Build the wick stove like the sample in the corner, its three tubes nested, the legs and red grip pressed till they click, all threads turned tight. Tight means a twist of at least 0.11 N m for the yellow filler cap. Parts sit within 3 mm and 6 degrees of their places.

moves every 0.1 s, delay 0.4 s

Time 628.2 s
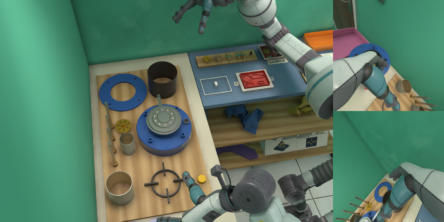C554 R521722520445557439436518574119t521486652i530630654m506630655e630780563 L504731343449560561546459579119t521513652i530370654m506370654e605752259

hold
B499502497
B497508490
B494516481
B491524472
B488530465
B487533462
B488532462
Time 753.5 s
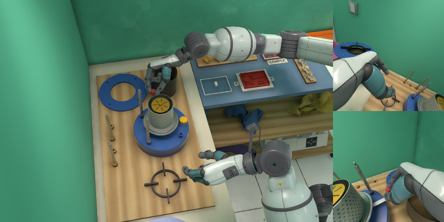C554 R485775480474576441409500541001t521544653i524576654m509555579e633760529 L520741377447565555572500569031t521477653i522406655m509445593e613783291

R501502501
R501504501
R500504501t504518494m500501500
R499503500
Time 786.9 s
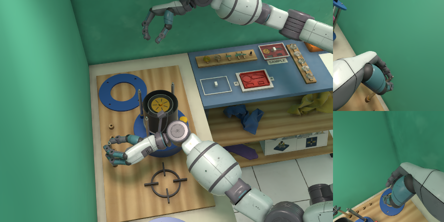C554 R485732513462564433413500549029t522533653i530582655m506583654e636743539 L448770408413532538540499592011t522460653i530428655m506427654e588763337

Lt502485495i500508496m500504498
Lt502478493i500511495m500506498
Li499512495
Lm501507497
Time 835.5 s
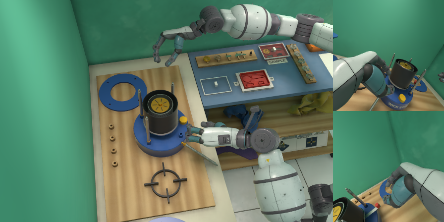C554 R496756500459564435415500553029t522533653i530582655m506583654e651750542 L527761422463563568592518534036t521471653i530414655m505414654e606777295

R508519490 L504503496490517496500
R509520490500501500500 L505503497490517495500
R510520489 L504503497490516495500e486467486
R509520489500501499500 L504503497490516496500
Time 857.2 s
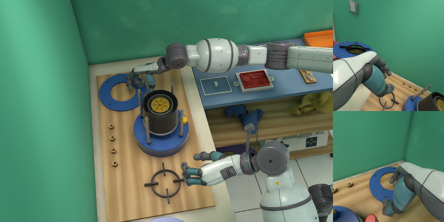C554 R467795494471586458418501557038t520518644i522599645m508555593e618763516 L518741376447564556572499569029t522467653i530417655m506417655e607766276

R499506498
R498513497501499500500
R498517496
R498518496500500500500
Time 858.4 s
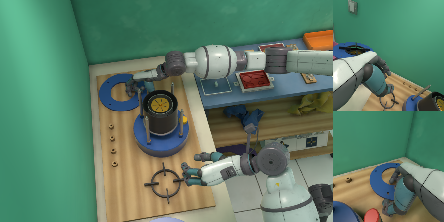C554 R465804492471586458418500557038t523518643i522599644m508555593e617767512 L518740376447564556572499569029t522467653i530417655m506417655e607766276

Rt500501497i501497497
R499512498t501505492i502495492 L498501500
R499515498t501506492
R499513499t500506493i501495494
R499509500t499505497i501495498
Ri500494499
Rt498498502
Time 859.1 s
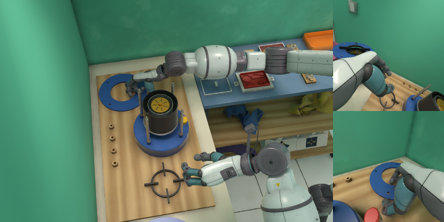C554 R465805491471586458418501557034t525520638i524595639m508555593e617767512 L518741376447564556572499569029t522467653i530417655m506417655e608766276

Rt499501502i500498500
Rt499502501i501497499m500500498
Rt499503499i501496499m500500497
Rm500500496
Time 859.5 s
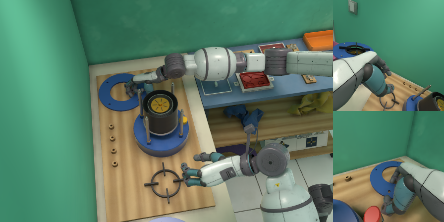C554 R465807491471586458418500557028t525524634i525592635m508555593e617768511 L518741376447564556572499569029t522467653i530417655m506417655e608766276

hold
Rt498504498
hold
hold
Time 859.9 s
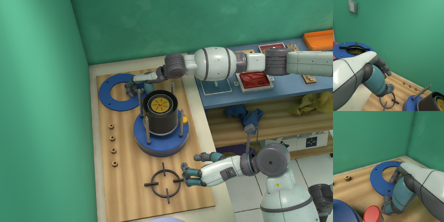C554 R465807491471586458418500557027t526525634i525591635m508555589e617768511 L518741376447564556572499569029t522467653i530417655m506417655e608766276

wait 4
R501502500
R501499500
R500493501
R500485501e499492506
R500475500t500503499i500495499m500500499
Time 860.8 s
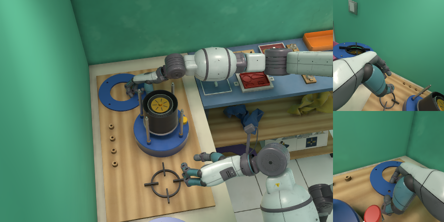C554 R465807491471586458418500557027t525526633i525591635m508555589e617768511 L518741376447564556572499569029t522467653i530417655m506417655e608766276

R500468500
R500462501t501504499i501493498m500500498
R501458504t501505500i501494499
R502453506501499501500t500505500i500495499m500500498
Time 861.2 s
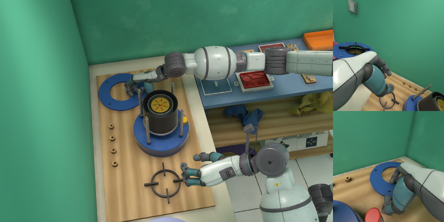C554 R465801492471586458418500557026t524526633i525591635m508555589e617765513 L518741376447564556572499569029t522467653i530417655m506417655e607766276

R502458506t500500501i500500501m500500506
R501478504t499501501i500498502
Rt499502501i500497502
Rt499504500
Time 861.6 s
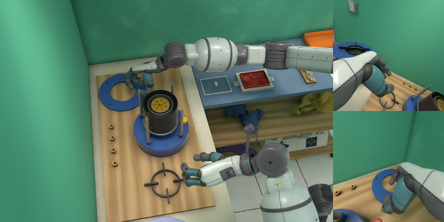C554 R465786492471586458418500557018t525531632i526584634m509555587e616760517 L518741376447564556572499569029t522467653i530417655m506417655e608766276

R500500500t500502500
Rt500496500i499507500
Rt500492500i499510499
R500500500500499500500t500489502i498513501
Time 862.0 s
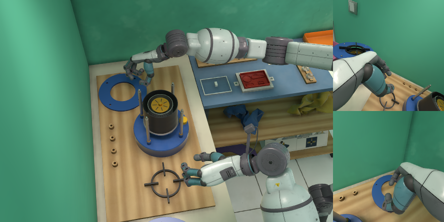C554 R466778494471586459417499556014t524533633i526581636m509555593e615758518 L518741376447564556572499569029t522467653i530417655m506417655e608766276

Rt497489508i498511507
R500496501t497491509i498507509
R501490502500501500500t497495507i498505508
R503479505
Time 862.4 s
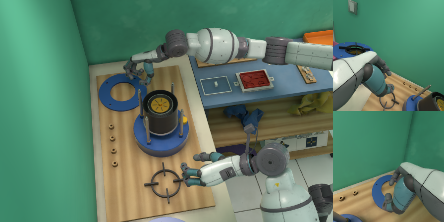C554 R466777494471586459417499556024t524527634i525589635m509555593e615758518 L518741376447564556572499569029t522467653i530417655m506417655e608766276

R505469507t500499502
R505468507
R504476505t502499501
R502487503
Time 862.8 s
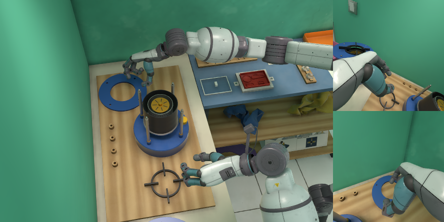C554 R466773495470586459417499556037t521519643i522598645m509555593e615756519 L518741376447564556572499569029t522467653i530417655m506417655e608766276

R501495502
hold
hold
R500502499
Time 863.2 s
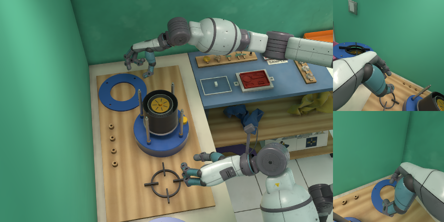C554 R468763497470586459418499557038t522518644i522598646m509555593e615753521 L518741376447564556572499569029t522467653i530417655m506417655e608766276

R499510498
R498521498
R498537497
R498548496e506515495
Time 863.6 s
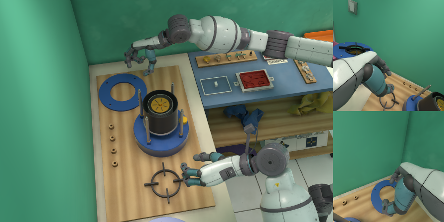C554 R468763497471586459417499556038t522518644i522598646m509555593e615753521 L518741376447564556572499569029t522467653i530417655m506417655e608766276

R498554495499501499500
R497551495
R498542495
R499528497
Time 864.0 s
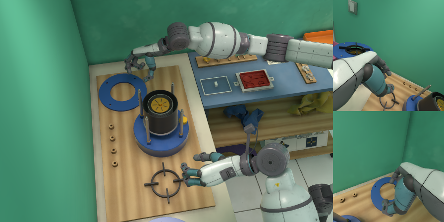C554 R467777496471586459417499556038t522518644i522598646m509555593e617758519 L518741376447564556572499569029t522467653i530417655m506417655e608766276

R500513498500500500500
hold
hold
hold
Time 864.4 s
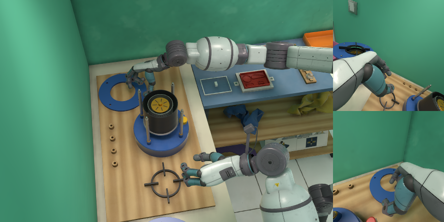C554 R466794494471586458418500557038t522518644i522598646m509555593e618764515 L518741376447564556572499569029t522467653i530417655m506417655e607766276

R499506499t500500499i500500499
R498513498
R497518496
R497517496
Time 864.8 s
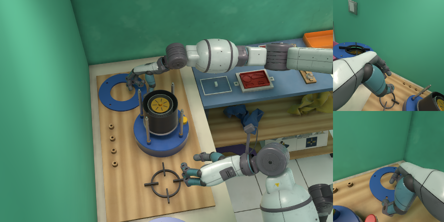C554 R466795494471586458418501557038t522518644i522598646m509555593e618764515 L518741376447564556572499569029t522467653i530417655m506417655e608766276

R498515497
R498513497
R499509498
R500508499
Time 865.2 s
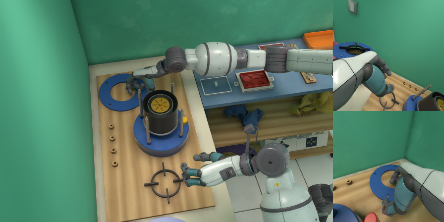C554 R465802492472586458418501557038t523518643i522598645m509555593e617766513 L518741376447564556572499569029t522467653i530417655m506417655e608766276

R499508499
hold
hold
R499512499t501503494i501496494
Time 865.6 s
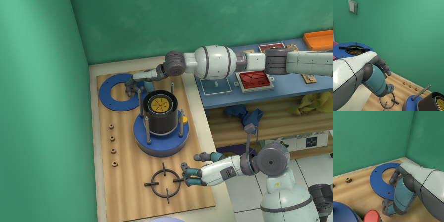C554 R465804492471586458418500557038t523518643i522598645m509555593e617767511 L518741376447564556572499569029t522467653i530417655m506417655e608766276

R499516499t501505492i502495492
R499516499t501506492i502494492
Rt499505495i501493496
Rt499505498i501493499
Rt498499502
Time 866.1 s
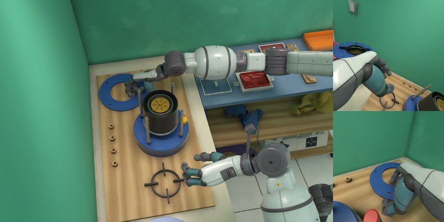C554 R465806492471586458418500557034t525521637i524596638m509555593e617768511 L518741376447564556572499569029t522467653i530417655m506417655e608766276

Ri500495500
Rt498502501i500497499
Rt498508499i500493497m500500497
Rt499515497i502488495m500499496
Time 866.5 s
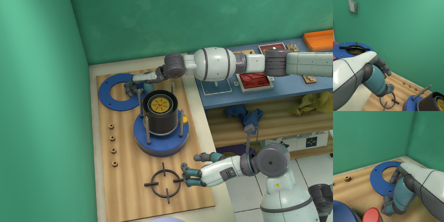C554 R464806492471586458418500557029t526524635i525591636m509555593e617768510 L518741376447564556572499569029t522467653i530417655m506417655e608766276

Rt499516497i502486495
Rt499515495i502486496m500500496
R500505500m500500496
R500503500m500500496
R500499501m500500496e501497503
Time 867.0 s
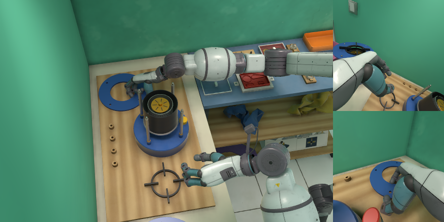C554 R465807492471586458418501557026t526525634i525590634m509554589e617768510 L518741376447564556572499569029t522467653i530417655m506417655e608766276

R500493501e500495505
R500485501m500500496e499494505
R500476500500500500500e498492505
R500468500m500500497
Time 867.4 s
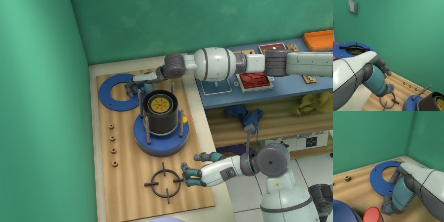C554 R465807491471586458418501557026t526525634i525589634m509554585e617768511 L518741376447564556572499569029t522467653i530417655m506417655e608766276

R500461501i503485494m500501498
R501457504
R502450506501499501500
R503446508501499502500
